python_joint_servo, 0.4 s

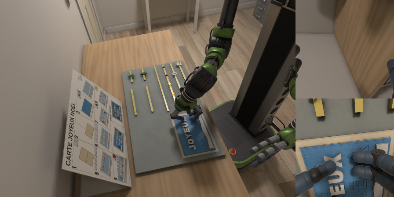R joints -37 21 89 -27 -89 -130, 532 66 22, -10 3 -99, -94 32 10, 22, tips 0 -20 129, 12 19 131, -12 19 131. L joints 35 -10 134 18 -99 -31, 492 371 143, 94 -5 -34, -34 2 -94, 126, tips 0 75 145, 12 -74 147, -12 -74 147. Torso joints 611. Base. Camera 869 469 776, -25 -61 -76, -88 47 -9
right.servo_j([-0.639, 0.370, 1.561, -0.478, -1.559, -2.262])
right.gripper.move(0.022)
right.move_thumb(0.000, -0.020, 0.129)
right.move_index(0.012, 0.019, 0.131)
right.move_middle(-0.012, 0.019, 0.131)
left.servo_j([0.615, -0.180, 2.343, 0.320, -1.729, -0.545])
left.gripper.move(0.126)
left.move_thumb(0.000, 0.075, 0.145)
left.move_index(0.012, -0.074, 0.147)
left.move_middle(-0.012, -0.074, 0.147)
torso.move(0.611)
base.move(0.000, 0.000, 0.000)

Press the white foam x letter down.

right.servo_j([-0.638, 0.367, 1.551, -0.478, -1.551, -2.258])
right.gripper.move(0.023)
right.move_thumb(0.000, -0.021, 0.130)
left.servo_j([0.614, -0.179, 2.342, 0.319, -1.729, -0.544])
